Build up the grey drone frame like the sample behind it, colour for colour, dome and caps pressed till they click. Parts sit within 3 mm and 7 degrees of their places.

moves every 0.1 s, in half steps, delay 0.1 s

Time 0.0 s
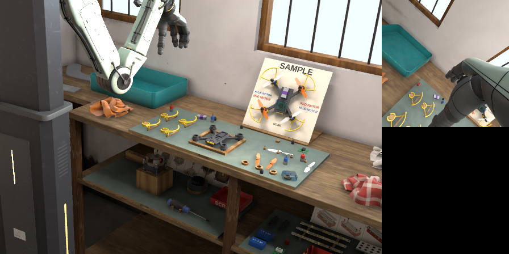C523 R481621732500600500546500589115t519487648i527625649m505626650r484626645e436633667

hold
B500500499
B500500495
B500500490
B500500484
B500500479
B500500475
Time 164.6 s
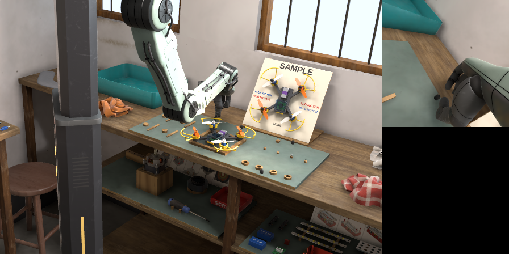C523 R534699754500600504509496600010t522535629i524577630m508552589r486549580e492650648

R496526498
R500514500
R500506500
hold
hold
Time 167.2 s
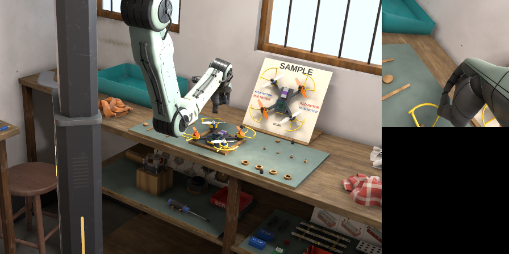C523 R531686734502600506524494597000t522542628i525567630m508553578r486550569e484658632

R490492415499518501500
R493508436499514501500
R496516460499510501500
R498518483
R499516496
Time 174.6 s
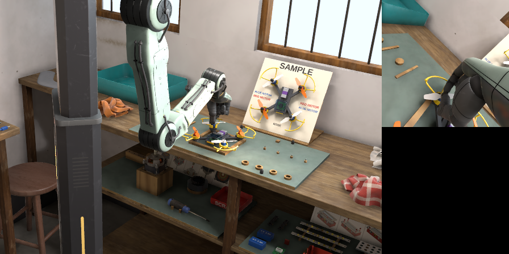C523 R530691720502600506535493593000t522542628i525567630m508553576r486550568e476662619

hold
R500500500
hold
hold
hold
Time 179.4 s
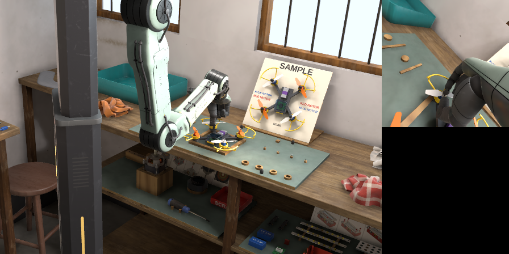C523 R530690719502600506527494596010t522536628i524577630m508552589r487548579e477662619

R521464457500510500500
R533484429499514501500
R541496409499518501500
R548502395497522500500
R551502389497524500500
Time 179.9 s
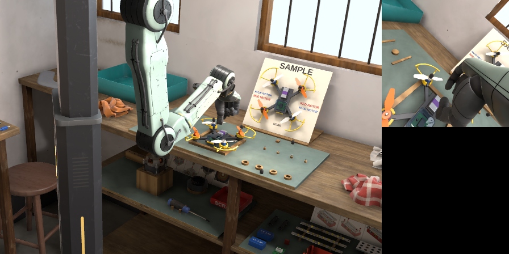C523 R539685699502600506541494591010t522535628i524577630m508552589r487548579e473663611

R551500389497522500500
R549500391497522500500
R551502389497524500500
R551502389497524500500
R552502391497524500500
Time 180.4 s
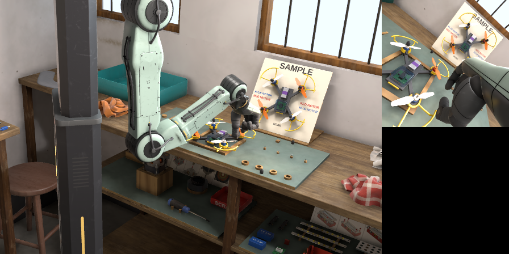C523 R553684668503600505560494580010t522535628i524577630m508552589r487548579e466664604

R552504391496522501500
R551508392496522501500
R546524402497522500500
R540540416497518500500
R526542442497512500500
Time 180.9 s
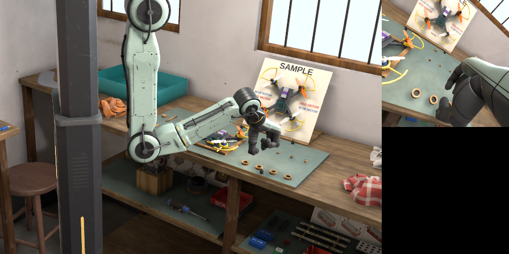C523 R565688642503600504574495567010t522535628i524577630m508552589r487548579e465664604

R514534471
R506520489
R503506497497502497500
R500502500499502499500
hold
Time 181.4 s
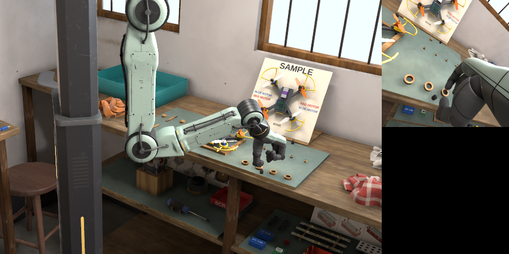C523 R568694636503600503577496564010t522535628i524577630m508552589r487548579e464664604

hold
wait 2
R497518506
R495536510
R495540507
R496536504
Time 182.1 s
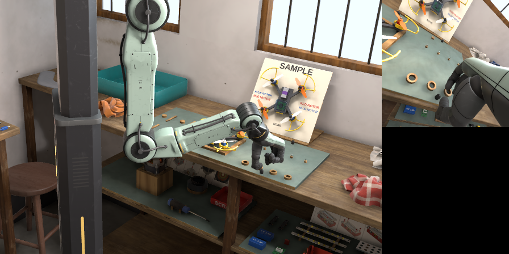C523 R567698638503600503577496564010t522535628i524577630m508552589r487548579e463663604

R499526501
R500516500
hold
hold
hold
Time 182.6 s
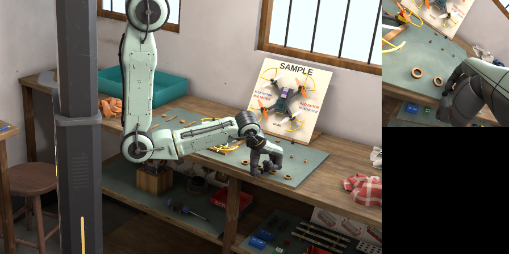C523 R567704638503600503577496564010t522535628i524577630m508552589r487548579e461663603

Rt500503500i500497500
Rt500505500i500495500
hold
Ri501495500
Ri501495500
Ri501495500
Rt500502500i501495500
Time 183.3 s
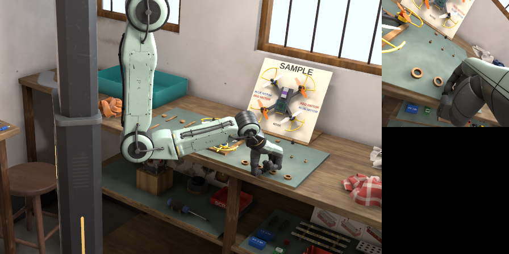C523 R567704638503600503577496564002t522540628i524570631m508552589r487548579e461663603

Rt500500499i500499499
Rt500504498i500497498m500500497r500501497
Rt501507496i501494496m500499496r500500496
R499490501
R498470504500498500500t501509497i501492496m500500496r500500497
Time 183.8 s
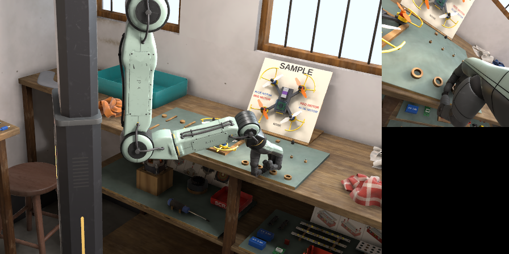C523 R567704638503600503577496564000t522541627i525568630m508552586r487549576e461663603

R488446516500494500500m500500496r500500497
R468426540500484500500m500500496r500500497
R450422564500476500500m500500496r500501497
R437428582500468500500m500500496r500501497
R428448593501464501500
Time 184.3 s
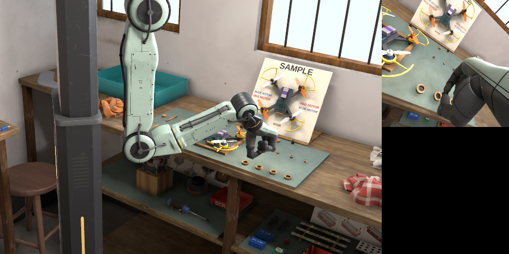C523 R560689646504600503569495572000t522542628i525568630m508552581r487549572e462663603

R425476595501462501500m500501497r500501497
R426502591503464500500
R434520582504468502500
R450528561504474502500t501507497m500502498r500501498
R471528537504484502500
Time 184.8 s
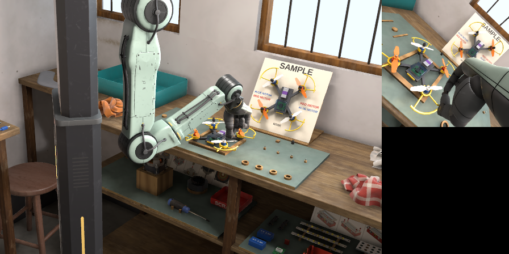C523 R541684671503600504542495591000t522542628i525568630m508553577r486550569e462663602

R486522518
R495512507501498501500
hold
hold
hold
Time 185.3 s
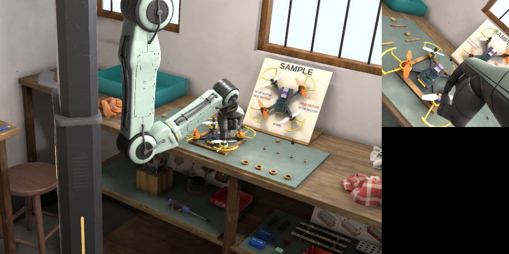C523 R537688676502600505535494593000t522542628i525568630m508555575r486551567e461663601

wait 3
R500504500
R501508501
R501508501
R500508500
R500510500
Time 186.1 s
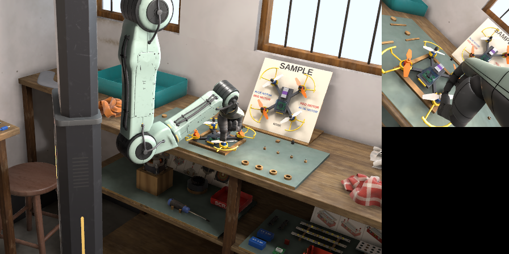C523 R537690676502600505535494593000t522542628i525568630m508555575r486551567e461663601

R500510500
R500506500
R500502500
hold
hold
R500504500t501510496i502490495
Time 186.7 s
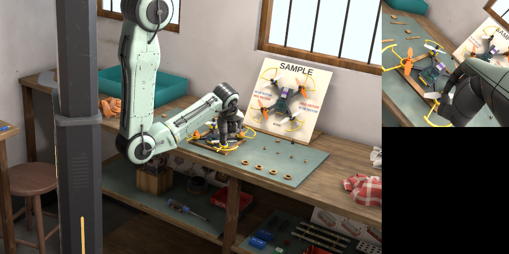C523 R537692676502600505535494593000t522542628i525568630m508555575r486551567e460663600

R500508500t501511495i502489494
R500510500i502488494
R500512500
R500512500
hold
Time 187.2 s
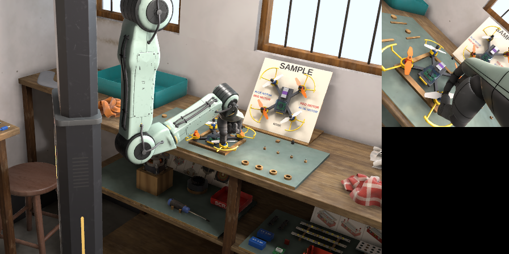C523 R537692676502600506535494593000t522542627i525567630m508555575r486551567e460663600

R499510499
hold
R500504500
R500498500
hold
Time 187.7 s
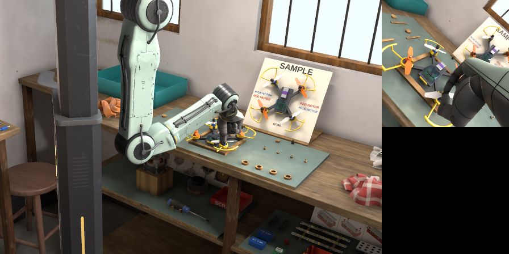C523 R537692676502600506535494593000t522542627i525567630m508555575r486551567e460663600

hold
hold
Rt501506498i501494498
Rt500500499i500499500
Rt500499500i500501500
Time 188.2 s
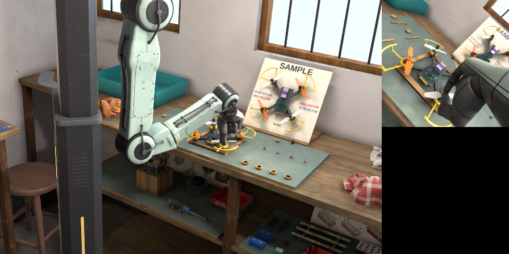C523 R537692676502600505535494593000t522542628i525567630m508555575r486551567e460663600

hold
Rt500499500i500501500
R500500500i500501500
Rt500496500i499504500
Rt500496500i499504499
Rm500500501r500500501
